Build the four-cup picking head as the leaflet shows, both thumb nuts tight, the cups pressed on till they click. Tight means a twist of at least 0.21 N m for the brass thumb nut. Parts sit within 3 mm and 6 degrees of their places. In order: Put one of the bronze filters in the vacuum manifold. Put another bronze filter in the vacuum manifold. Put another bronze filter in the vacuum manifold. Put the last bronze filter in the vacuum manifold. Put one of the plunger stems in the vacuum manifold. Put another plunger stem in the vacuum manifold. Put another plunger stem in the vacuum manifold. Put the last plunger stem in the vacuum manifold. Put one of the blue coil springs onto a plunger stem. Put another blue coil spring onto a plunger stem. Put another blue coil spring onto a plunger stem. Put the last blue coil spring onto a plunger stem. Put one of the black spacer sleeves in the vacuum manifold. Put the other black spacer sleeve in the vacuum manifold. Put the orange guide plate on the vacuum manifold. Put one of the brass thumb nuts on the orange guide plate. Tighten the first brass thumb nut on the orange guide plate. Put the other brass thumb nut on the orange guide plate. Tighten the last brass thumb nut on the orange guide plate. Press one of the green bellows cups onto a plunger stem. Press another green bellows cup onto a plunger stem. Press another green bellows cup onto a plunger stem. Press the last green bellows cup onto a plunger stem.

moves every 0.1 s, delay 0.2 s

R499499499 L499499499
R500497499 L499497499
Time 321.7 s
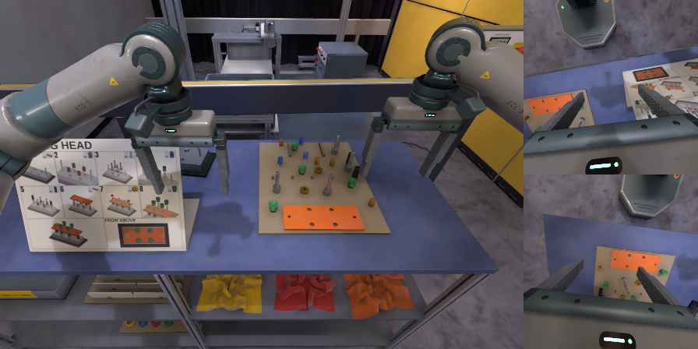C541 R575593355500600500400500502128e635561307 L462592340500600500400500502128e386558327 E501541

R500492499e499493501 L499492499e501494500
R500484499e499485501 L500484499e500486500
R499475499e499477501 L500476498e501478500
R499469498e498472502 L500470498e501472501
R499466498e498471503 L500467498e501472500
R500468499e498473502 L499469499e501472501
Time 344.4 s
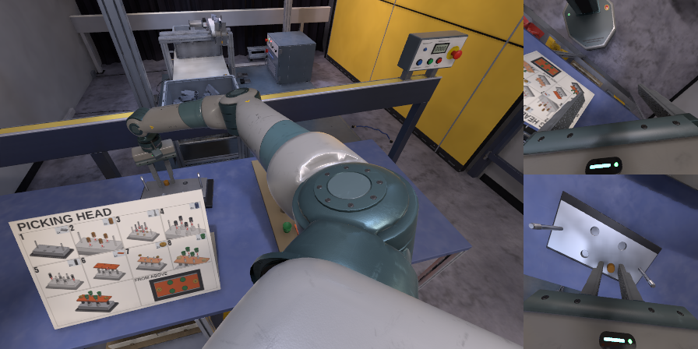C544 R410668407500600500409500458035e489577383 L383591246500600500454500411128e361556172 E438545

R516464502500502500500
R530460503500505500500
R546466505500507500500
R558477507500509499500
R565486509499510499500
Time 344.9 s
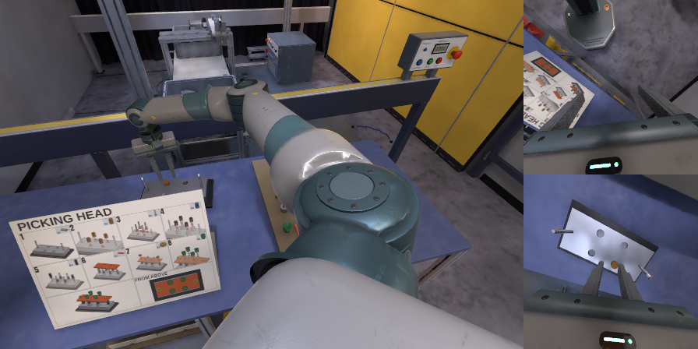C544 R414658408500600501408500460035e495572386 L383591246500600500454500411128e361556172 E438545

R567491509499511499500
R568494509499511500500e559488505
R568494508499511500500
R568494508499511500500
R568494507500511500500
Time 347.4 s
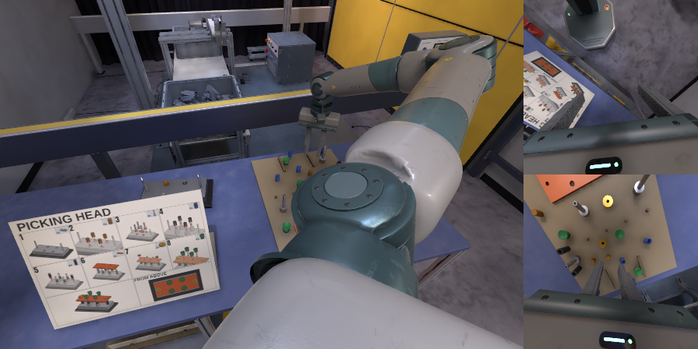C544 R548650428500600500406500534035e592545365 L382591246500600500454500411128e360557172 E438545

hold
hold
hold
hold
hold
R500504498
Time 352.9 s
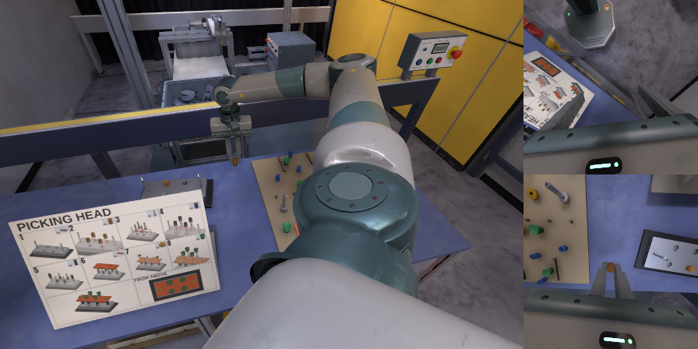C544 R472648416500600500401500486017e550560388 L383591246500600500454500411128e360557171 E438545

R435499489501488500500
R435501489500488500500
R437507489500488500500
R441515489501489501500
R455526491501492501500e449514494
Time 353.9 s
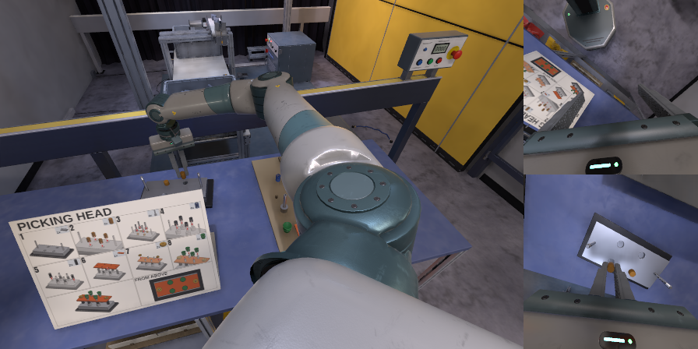C544 R426659409500600500409500458017e507570389 L383591246500600500454500411128e361556172 E438545

hold
hold
hold
hold
hold
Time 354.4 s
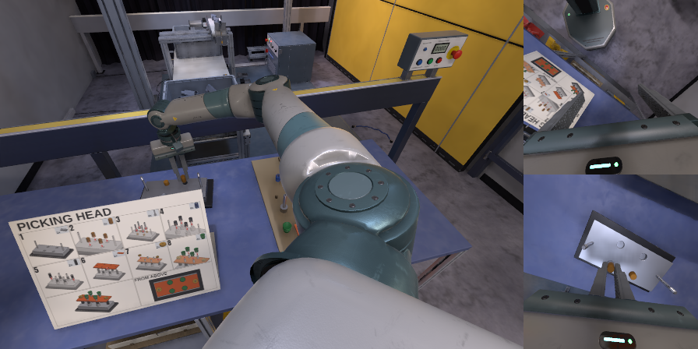C544 R426662409500600500409500458017e506572388 L383590246500600500454500411128e361556172 E438545

R501501499
R502504499
R502507499
R501507499500499500500
R500507498
R500507498
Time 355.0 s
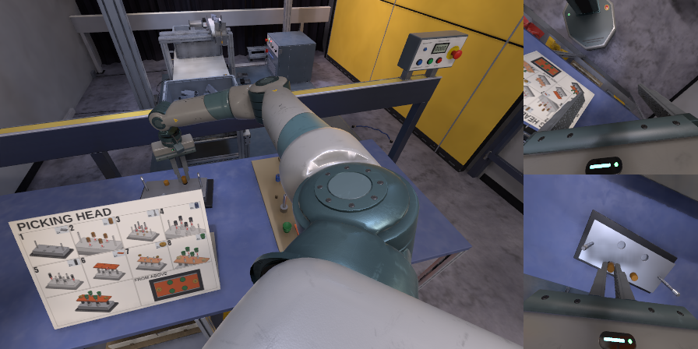C544 R426664409500600500409500458017e506572388 L383590246500600500454500411128e361556172 E438545

R501507498
R501505499
hold
hold
hold
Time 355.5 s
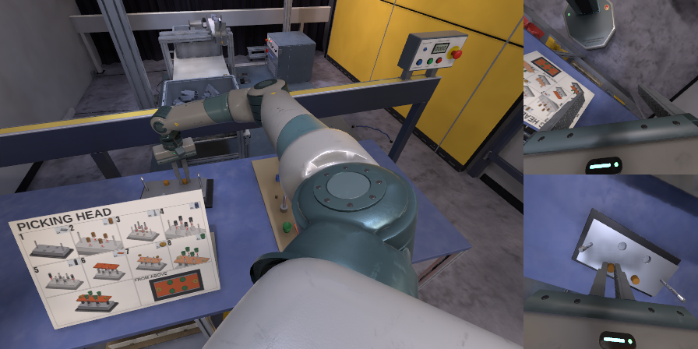C544 R426668409500600500410500457017e506574388 L383590246500600500454500411128e361556172 E438545

R500499498500500500518
hold
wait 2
R501494499
R501488499
R506477502500501500500
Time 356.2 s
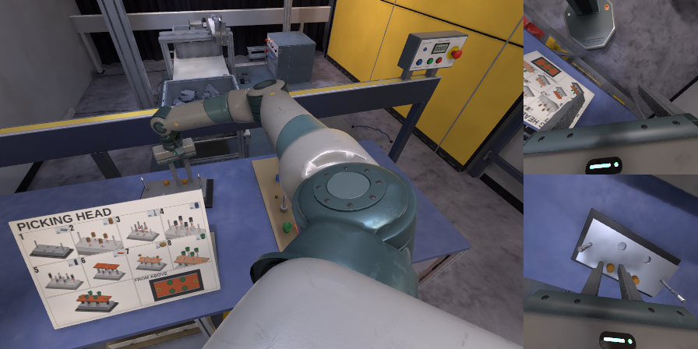C544 R426668409500600500410500457035e505574388 L383591246500600500454500411128e361556172 E438545

R514465505500503500500
R528461511500506500500
R542466517500509500500
R554476521500511500500
R560486523500512499500
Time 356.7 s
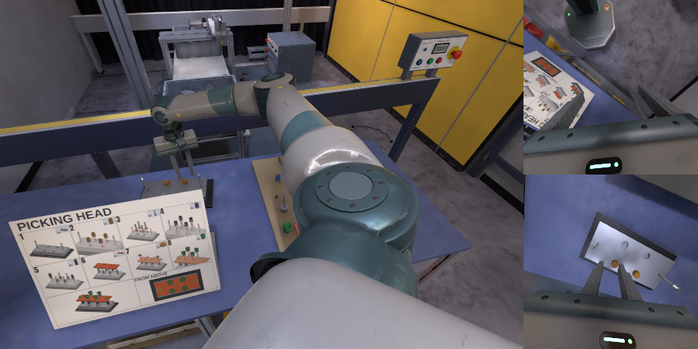C544 R429660410500600500409500459035e511570389 L383591246500600500454500411128e361556172 E438545

R563491523500512499500
R564494521500512499500
R565494519500513500500
R566494517500513500500
R566494516500513500500
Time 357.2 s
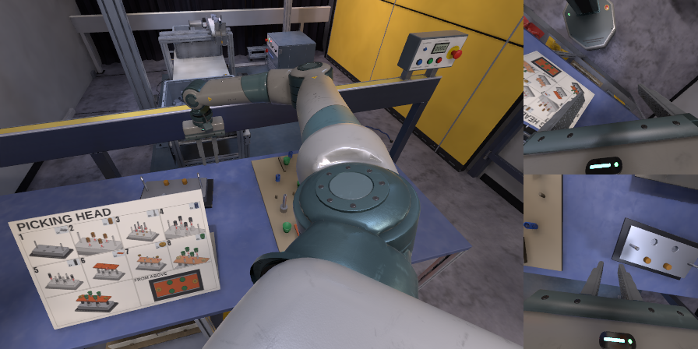C544 R454652421500600500403500476035e532565390 L383590246500600500454500411128e361556171 E438545

R566494515500512500500
R566494513500512500500
R567493511500512500500
R567494509500513500500
R568494507500513500500
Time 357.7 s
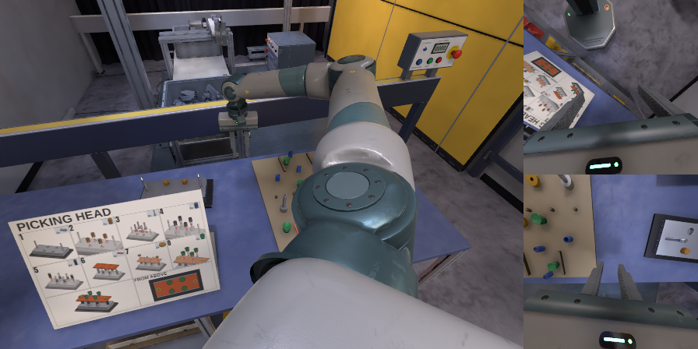C544 R479650427500600500400500493035e554559387 L383590246500600500454500411128e360557171 E438545

R568494506500513500500
R568494504500512499500
R567493502500512499500
R568494500500512500500e535486480
R568494498500513500500e536488477
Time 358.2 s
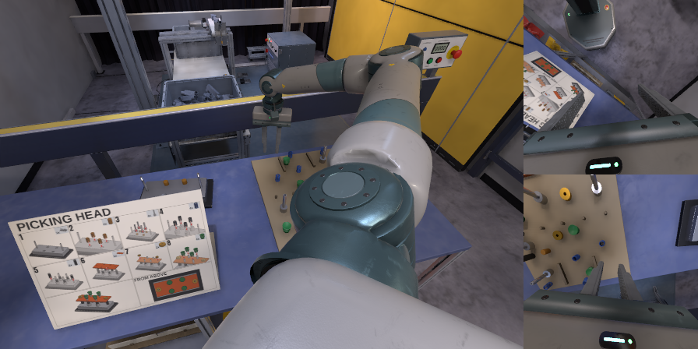C544 R508648431500600500401500512035e573552379 L382590246500600500454500411128e360557171 E438545

R568494497500513500500
R568494495500513500500
R568495493500512500500
R565499492500512500500
R561506491500511500500e521493481
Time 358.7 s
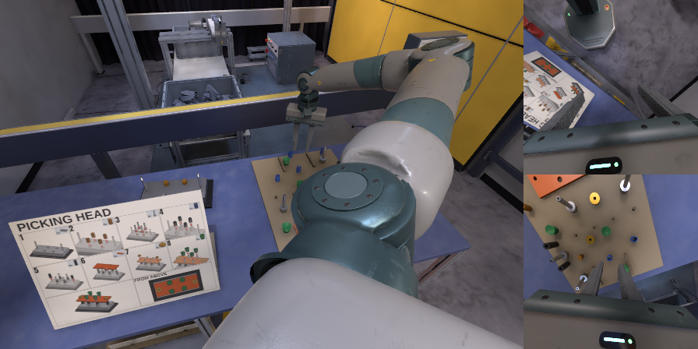C544 R539646432500600500405500532035e588546369 L382591246500600500454500411128e360557171 E438545

R548513492500509500500e514498487
R530517495e506504495
R514514497500503499500
R505508498
R501503498
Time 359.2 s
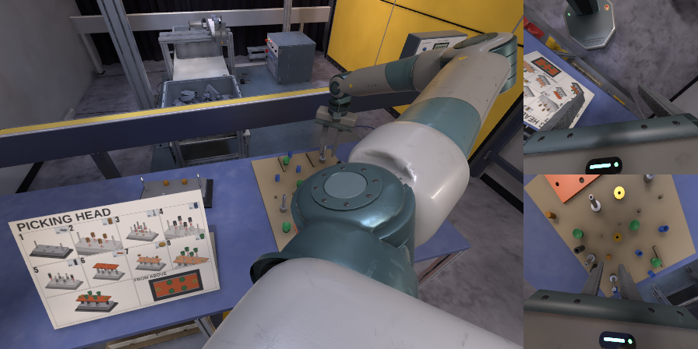C544 R562649429499600500411499545035e597543361 L382591246500600500454500411128e360557172 E438545

R501500498500500500500
hold
hold
hold
hold
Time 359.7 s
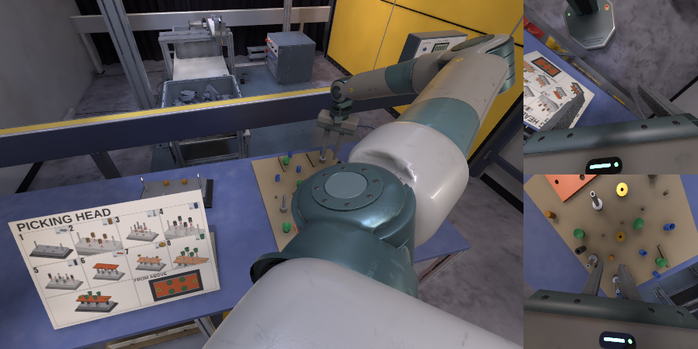C544 R564652429500600500411500546035e597543361 L382591246500600500454500411128e360557172 E438545

hold
R500504499
R499512499
R499527499
R499539499
R500545499
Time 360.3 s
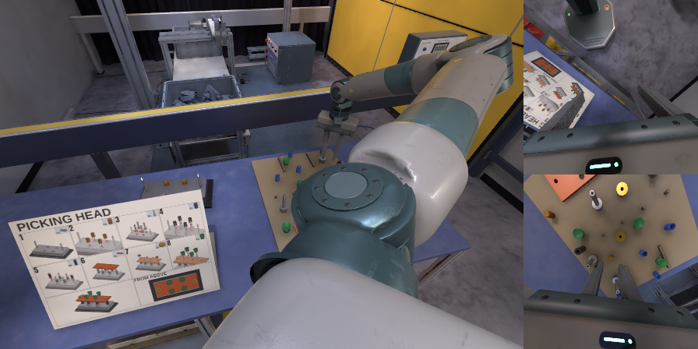C544 R564653429500600500411500546035e596544362 L382591246500600500454500411128e360557172 E438545

R500542499
R501531499
R500519499
R501508498
R501503498
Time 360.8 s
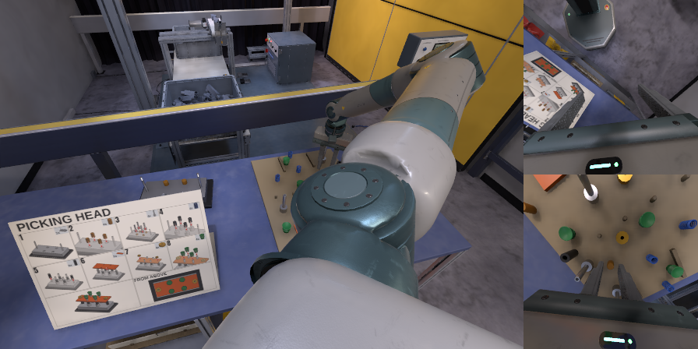C544 R563671429500600500411500546035e589549368 L382591246500600500454500411128e360557171 E438545

hold
R500499499
hold
hold
R500498499500500500465
hold
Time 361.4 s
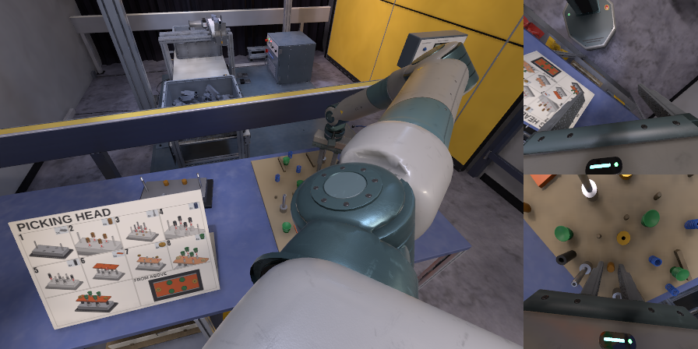C544 R563673429500600500411500546035e588550369 L382591246500600500454500411128e360557171 E438545

hold
hold
R500495499
R501488499
R501473498e513496490
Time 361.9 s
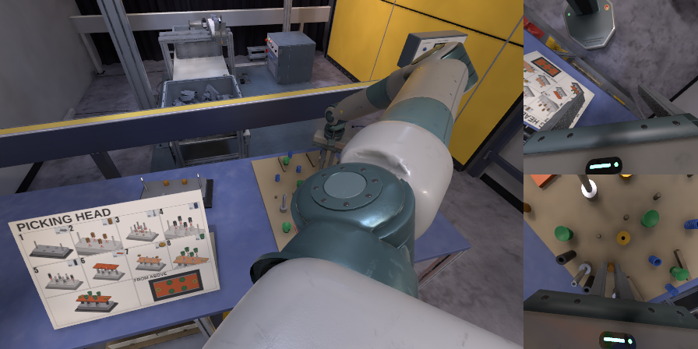C544 R563673429500600500411500546017e588550369 L382591246500600500454500411128e360557171 E438545

R501457498
R495445496500499500500
R488443492500498500500
R482452489500496500500
R480468488500496500500
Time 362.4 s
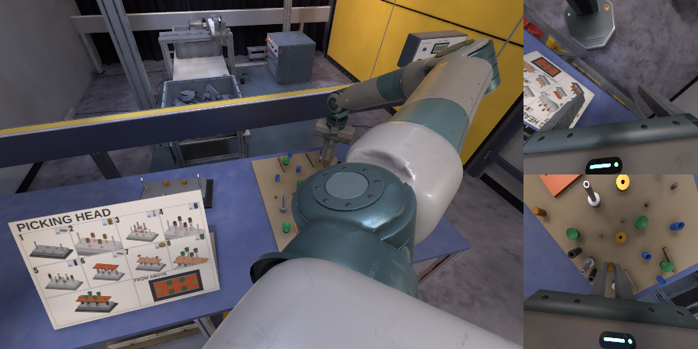C544 R562659428500600500411500546017e593546364 L382591246500600500454500411128e360557171 E438545

R484483490
R490493493499498500500
hold
hold
hold
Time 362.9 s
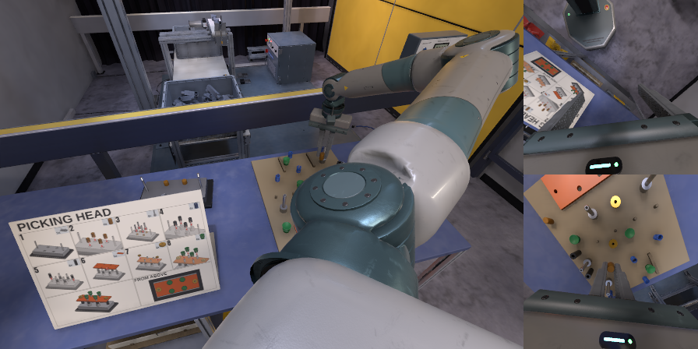C544 R556648425501600500409501542017e597542361 L382591246500600500454500411128e360557172 E438545

hold
R494499495500499500500
R485499491500497500500
R469499483500494500500e496503504
R456498476500492500500e493504507
R444498471500490501500e490506510
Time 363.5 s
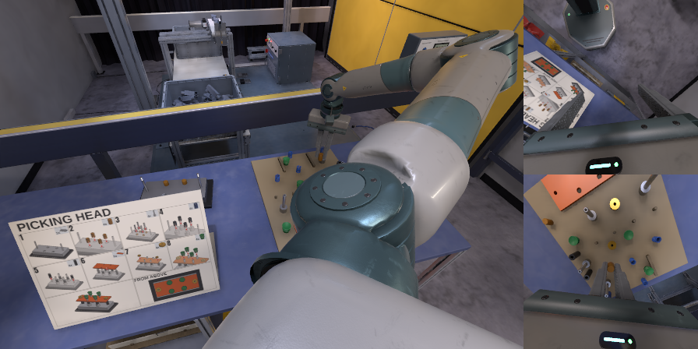C544 R554648424501600500409501540017e596542361 L382591246500600500454500411128e360557172 E438545

R439498469500489501500
R436499470500489501500
R435499471500488500500
R434499473500488500500
R434499474500488500500
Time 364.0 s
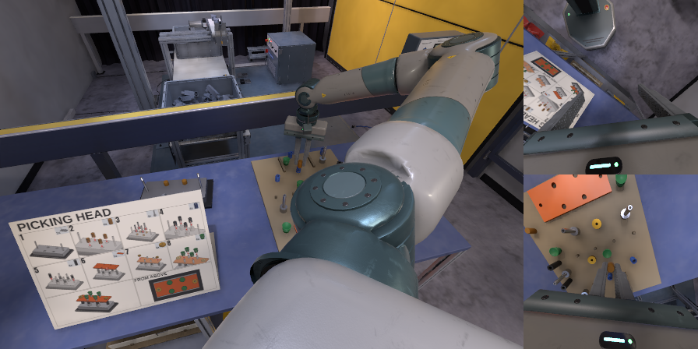C544 R531648413500600500404500527017e592544366 L382591246500600500454500411128e360557172 E438545

R433499476500489501500
R433499477499489501500
R432498479500488501500
R432498481500488500500
R431498482500488500500
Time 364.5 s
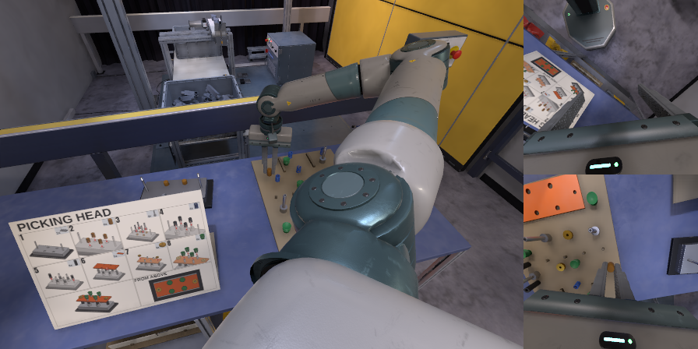C544 R506649404500600500401500512017e578550376 L382591246500600500454500411128e360557172 E438545

R431499484500488500500
R431499486500488501500
R430498488501489501500e437518517
R430498489501489501500e434516514
R430498491501488500500e430514511
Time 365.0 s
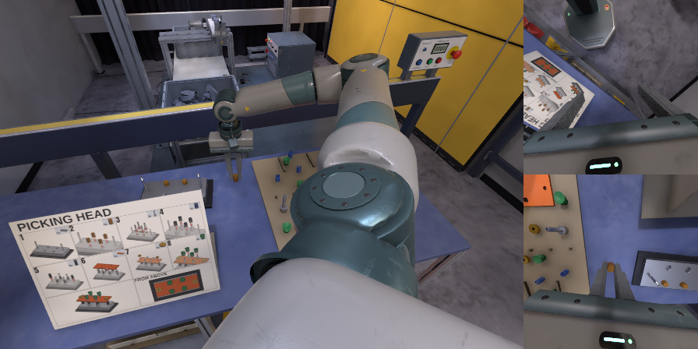C544 R474649396500600500400500492017e556560386 L383591246500600500454500411128e360557172 E438545

R430498493500488500500e430514507
R429499495500488500500e430513503
R429499496501489501500e429512499
R430500497501489501500e429509496
R431504499501489501500e429510492
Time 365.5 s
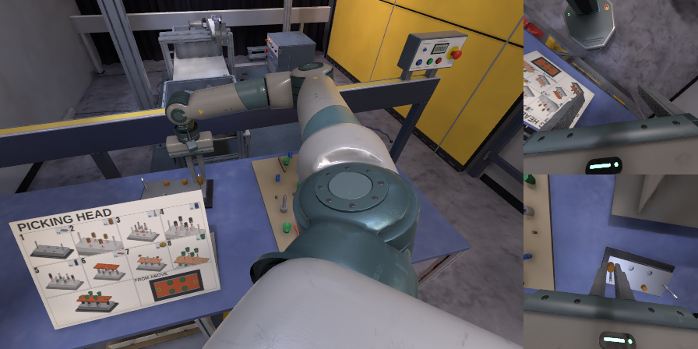C544 R444649393501600499403500475017e527566391 L383591246500600500454500411128e361557172 E438545

R435512500501489501500
R448524501501491501500
R464535501501494501500
R482534500
R494526500
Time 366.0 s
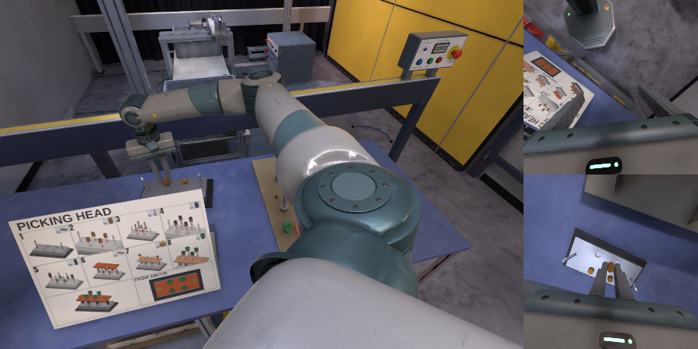C544 R415652393501600499408500460017e499570387 L383590246500600500454500411128e361556172 E438545

R500514500
hold
hold
hold
hold
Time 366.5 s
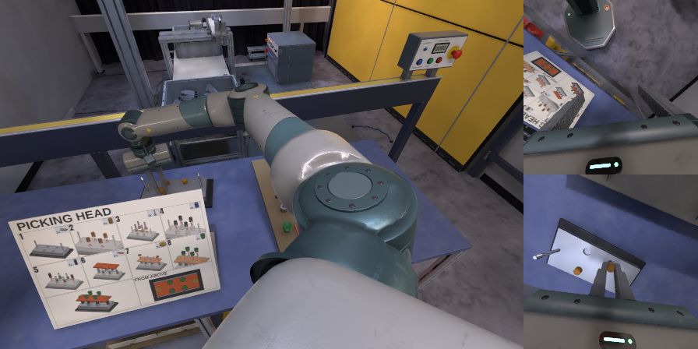C544 R411662393500600500409500458017e494575385 L383590246500600500454500411128e361556172 E438545

hold
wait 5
R502501499
R502504499
R502507499
R501507498
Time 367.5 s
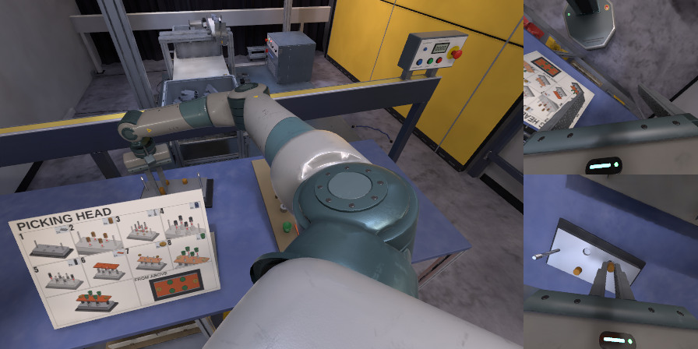C544 R411662393500600500409500458017e494575385 L383590246500600500454500411128e361556172 E438545

R501507498
R500507498
R501507499
R501505499
hold
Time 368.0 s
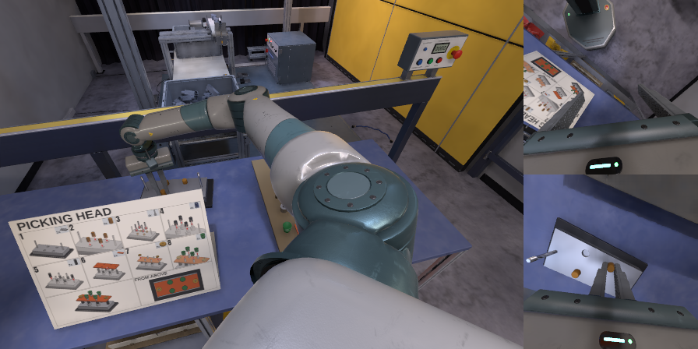C544 R411666393500600500409500458017e494577384 L383590246500600500454500411128e361556172 E438545

hold
hold
hold
R501500499500499499518
hold
R500499499500500500500
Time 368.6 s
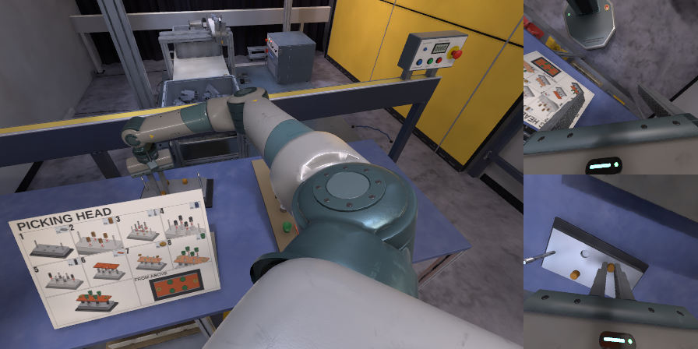C544 R411667393500600500409500458017e493577384 L383590246500600500454500411128e361556172 E438545

hold
R500496499
R501491499
R503482499
R512469498500501500500
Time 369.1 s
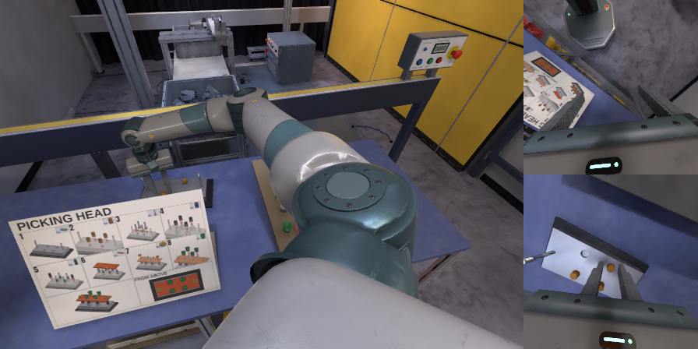C544 R411668393500600500409500458035e493577384 L383590246500600500454500411128e361556172 E438545

R524461498500503500500
R543464497500506500500
R557473496500508500500
R567484496500509500500
R570491495499510499500
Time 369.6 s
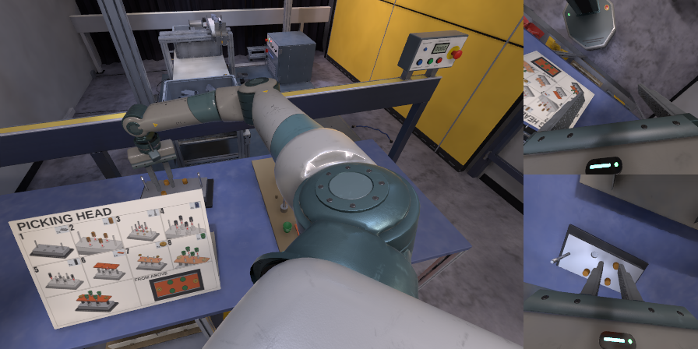C544 R416658393500600500409500460035e502572387 L383590246500600500454500411128e361556172 E438545

R571494495499510499500
R571495495499510499500
R571496495499510499500
R572496495499510500500
R572495495500510500500
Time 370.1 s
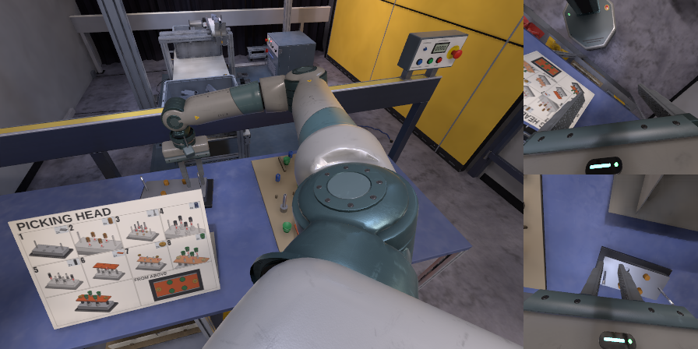C544 R446652392500600501403500474035e530567390 L383590246500600500454500411128e361556172 E438545

R572495495500510500500
R571495495500510499500
R570495495499510499500
R570495495499510499500
R571495495499510499500
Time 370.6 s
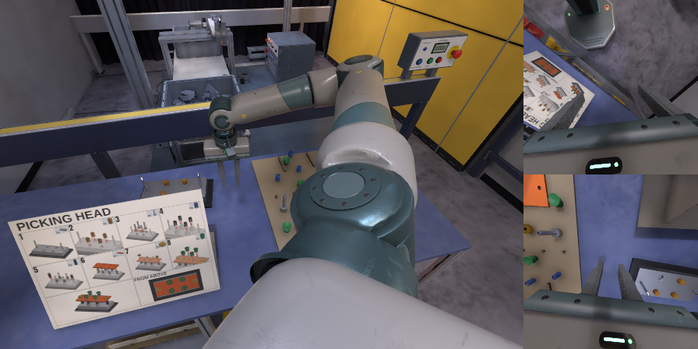C544 R476650390499600501401500489035e558559385 L383590246500600500454500411128e360556172 E438545

R571495495500511500500e555474469
R571495495500510500500
R570495495500510500500
R571496495499510500500
R571495495499510500500e543475459
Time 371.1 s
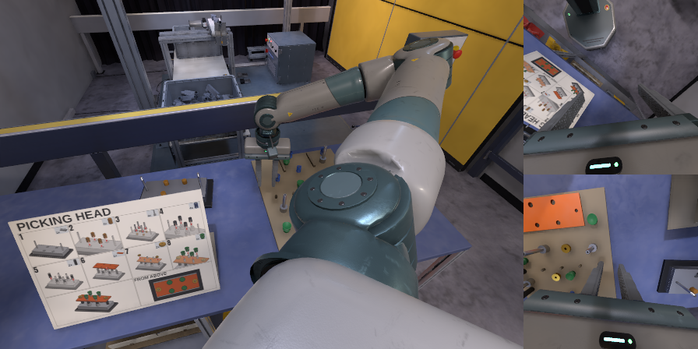C544 R503649389500600500400500502035e583547373 L382590246500600500454500411128e360556172 E438545

R571495495500510500500e539477458
R570495495500510499500e537479457
R571495495500510499500e533479457
R571495495500510499500e530479456
R571495496500510500500e527481456
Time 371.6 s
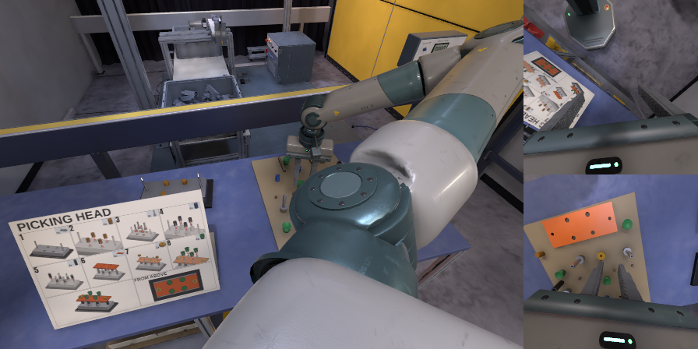C544 R536648387500600500402500518035e602536355 L382591247500600500454500411128e360557172 E438545

R570495495500510500500e524484457
R570495496500510500500e522489459
R571496495500510499500e520490460
R570497495500510499500e518494462
R567503495500510499500
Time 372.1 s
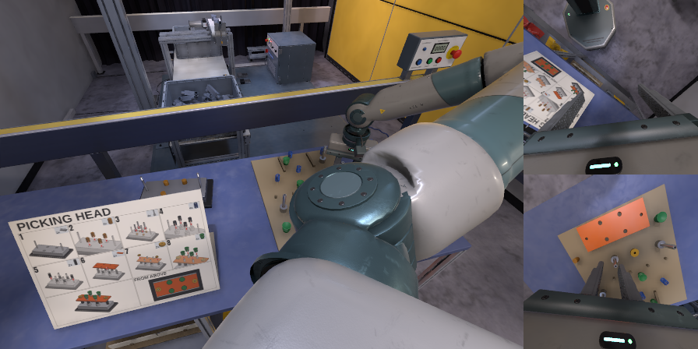C544 R566646386500600500405500533035e614529336 L382591247500600500454500411128e360557172 E438545

R560509496500509500500
R543516497
R524518498501503500500
R509513498
hold
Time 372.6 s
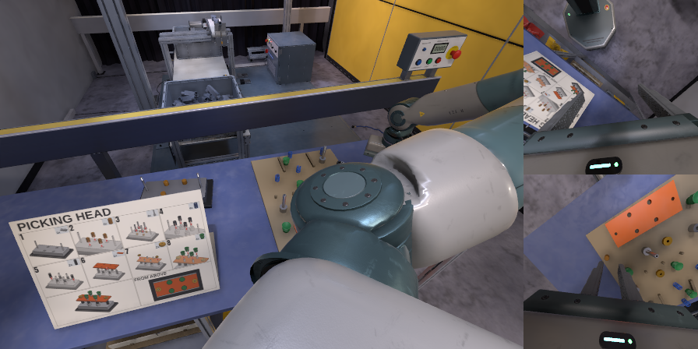C544 R592648385499600500411500545035e620529323 L382591247500600500454500411128e360557172 E438545

R501500499500500499500
hold
R501499499
hold
hold
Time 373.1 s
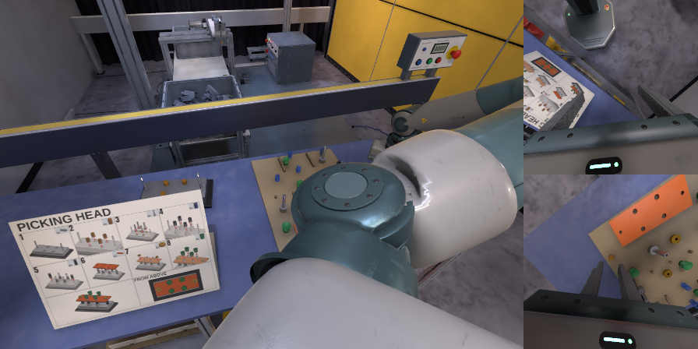C544 R595652385500600500411500546035e620531324 L382591247500600500454500411128e360557172 E438545

hold
R500499499
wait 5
R500505499
R500514498
R499528498e499518511
R499540499500501500500e498527516
R499545499
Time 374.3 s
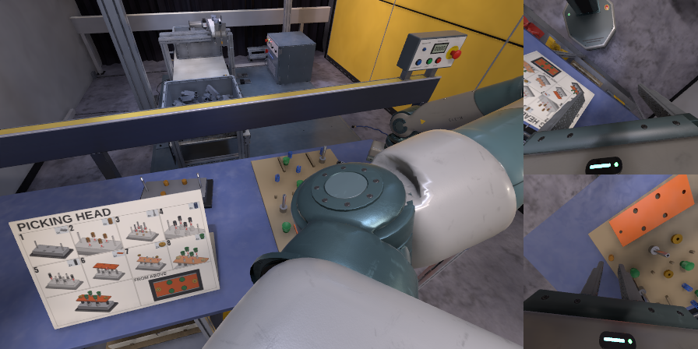C544 R595654385500600500411500546035e620531325 L382591247500600500454500411128e360557172 E438545

R500542499
R501531498
R500520498
hold
R500503499
